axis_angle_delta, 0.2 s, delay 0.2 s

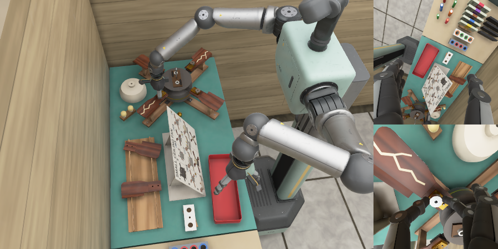R 640 -329 151, 0 -8 -100, 6 -99 8, 23, tips 0 -21 145, 23 78 145, 0 20 147, -23 83 144. L 407 382 499, 0 0 -100, 94 35 0, 126, tips 0 76 145, 23 -74 147, 0 -74 147, -23 -74 147. Base. Camera 632 833 1565, -7 -55 -83, -99 13 0

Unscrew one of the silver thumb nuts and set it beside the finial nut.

right position: -0.2 0.0 -0.1; rotation: -0.14 0.85 -0.50 0.2; gripper: 3.3; thumb: 0.0 -0.6 0.0; index: 0.0 1.2 -0.6; middle: 0.0 0.4 0.0; ring: 0.0 1.0 -0.6
left position: 0.0 0.0 0.0
base: 0.0 0.0 0.0
